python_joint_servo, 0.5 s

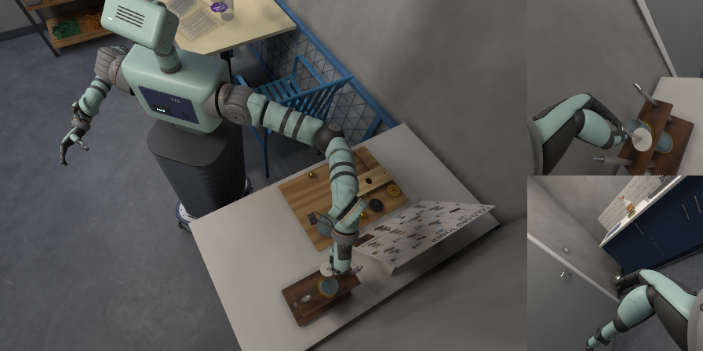R joints -46 37 17 139 67 -16 82, 297 -334 197, 67 73 -10, 69 -67 -28, 81, tips 13 -10 103, 18 89 104, 3 90 105. L joints 2 87 24 82 101 -90 41, 416 644 320, -1 -1 -100, -91 -41 1, 2, tips 13 -29 104, 13 -50 106, 5 -38 53. Torso joints 291. Base. Camera 628 492 1115, -46 -13 -88, -31 95 3
right.servo_j([-0.809, 0.640, 0.290, 2.430, 1.167, -0.287, 1.435])
right.gripper.move(0.081)
right.move_thumb(0.013, -0.010, 0.103)
right.move_index(0.018, 0.089, 0.104)
right.move_middle(0.003, 0.090, 0.105)
left.servo_j([0.041, 1.510, 0.414, 1.424, 1.757, -1.568, 0.708])
left.gripper.move(0.002)
left.move_thumb(0.013, -0.029, 0.104)
left.move_index(0.013, -0.050, 0.106)
left.move_middle(0.005, -0.038, 0.053)
torso.move(0.291)
base.move(0.000, 0.000, 0.000)

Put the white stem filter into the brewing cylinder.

right.servo_j([-0.810, 0.642, 0.290, 2.430, 1.169, -0.283, 1.433])
left.servo_j([0.354, 1.479, 0.117, 1.205, 1.696, -1.491, 0.576])
left.gripper.move(0.000)
left.move_thumb(0.014, -0.044, 0.100)
left.move_index(0.015, -0.036, 0.100)
